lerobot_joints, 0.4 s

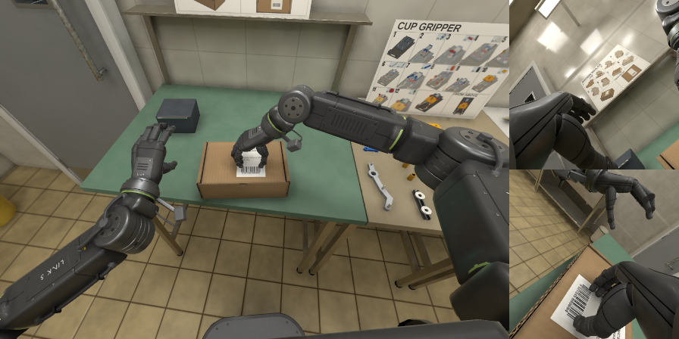R joints 77 34 -80 96 97 -59 -29, 498 -21 933, 0 1 -100, 9 100 1, 40, tips 17 13 104, 18 66 105, 4 65 105, -10 67 102, -23 68 92. L joints 9 50 -35 141 -39 -51 75, 485 158 1021, 87 -13 -48, -47 7 -88, 71, tips 12 3 105, 18 -81 106, 3 -81 105, -10 -82 102, -23 -82 89. Torso joints 694. Base. Camera 126 -5 1359, 63 -5 -77, -7 -100 0
{"right_j1.pos": 76.7, "right_j2.pos": 34.5, "right_j3.pos": -80.2, "right_j4.pos": 96.0, "right_j5.pos": 96.9, "right_j6.pos": -59.4, "right_j7.pos": -29.1, "right_grip.pos": 50, "right_thumb_x.pos": 16.9, "right_thumb_y.pos": 12.8, "right_thumb_z.pos": 103.9, "right_index_x.pos": 17.6, "right_index_y.pos": 65.5, "right_index_z.pos": 105.4, "right_middle_x.pos": 3.6, "right_middle_y.pos": 65.1, "right_middle_z.pos": 104.7, "right_ring_x.pos": -10.4, "right_ring_y.pos": 66.9, "right_ring_z.pos": 101.7, "right_little_x.pos": -23.2, "right_little_y.pos": 67.8, "right_little_z.pos": 91.9, "left_j1.pos": 9.4, "left_j2.pos": 50.2, "left_j3.pos": -35.0, "left_j4.pos": 140.7, "left_j5.pos": -38.6, "left_j6.pos": -50.6, "left_j7.pos": 74.5, "left_grip.pos": 88, "left_thumb_x.pos": 12.1, "left_thumb_y.pos": 2.7, "left_thumb_z.pos": 104.7, "left_index_x.pos": 17.8, "left_index_y.pos": -80.8, "left_index_z.pos": 105.6, "left_middle_x.pos": 3.3, "left_middle_y.pos": -81.1, "left_middle_z.pos": 105.5, "left_ring_x.pos": -10.1, "left_ring_y.pos": -81.5, "left_ring_z.pos": 102.1, "left_little_x.pos": -23.5, "left_little_y.pos": -81.5, "left_little_z.pos": 89.2, "t1.pos": 694.0, "forward.pos": 0.0, "left.pos": 0.0, "turn_left.pos": 0.0}

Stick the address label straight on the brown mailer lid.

{"right_j1.pos": 77.4, "right_j2.pos": 29.1, "right_j3.pos": -79.4, "right_j4.pos": 81.4, "right_j5.pos": 101.6, "right_j6.pos": -61.7, "right_j7.pos": -39.4, "right_grip.pos": 52, "right_thumb_x.pos": 9.1, "right_thumb_y.pos": 11.6, "right_thumb_z.pos": 104.9, "right_index_x.pos": 17.6, "right_index_y.pos": 65.7, "right_index_z.pos": 105.4, "right_middle_x.pos": 3.4, "right_middle_y.pos": 65.9, "right_middle_z.pos": 105.1, "right_ring_x.pos": -10.4, "right_ring_y.pos": 66.7, "right_ring_z.pos": 101.7, "right_little_x.pos": -23.2, "right_little_y.pos": 68.1, "right_little_z.pos": 91.9, "left_j1.pos": 9.6, "left_j2.pos": 50.1, "left_j3.pos": -35.1, "left_j4.pos": 140.5, "left_j5.pos": -38.3, "left_j6.pos": -50.6, "left_j7.pos": 74.4, "left_grip.pos": 88, "left_thumb_x.pos": 12.2, "left_thumb_y.pos": 2.6, "left_thumb_z.pos": 104.7, "left_index_x.pos": 17.8, "left_index_y.pos": -81.0, "left_index_z.pos": 105.6, "left_middle_x.pos": 3.4, "left_middle_y.pos": -81.3, "left_middle_z.pos": 105.5, "left_ring_x.pos": -10.1, "left_ring_y.pos": -81.7, "left_ring_z.pos": 102.0, "left_little_x.pos": -23.1, "left_little_y.pos": -81.2, "left_little_z.pos": 89.2, "t1.pos": 693.6, "forward.pos": 0.2, "left.pos": 0.0, "turn_left.pos": 0.0}
